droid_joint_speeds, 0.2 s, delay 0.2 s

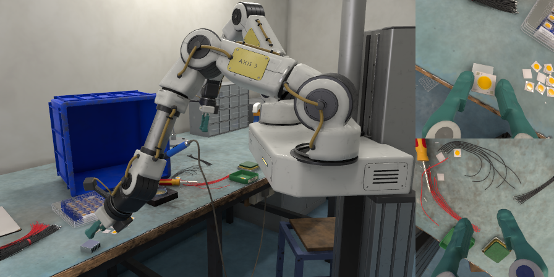R joints 65 32 3 105 13 40 -82, 282 -541 188, 17 3 -98, 17 -99 0, 30. L joints -30 63 -23 102 -34 -38 37, 560 50 63, 64 -34 -69, -47 -88 0, 26. Torso joints 687. Camera 313 835 465, -3 -97 -23, -100 4 -2

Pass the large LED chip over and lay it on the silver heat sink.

[0.01, -0.01, 0.00, 0.01, 0.00, 0.00, -0.01, 0.58, -0.01, 0.22, 0.03, -0.22, 0.19, 0.07, -0.03, 0.69, 0.000]
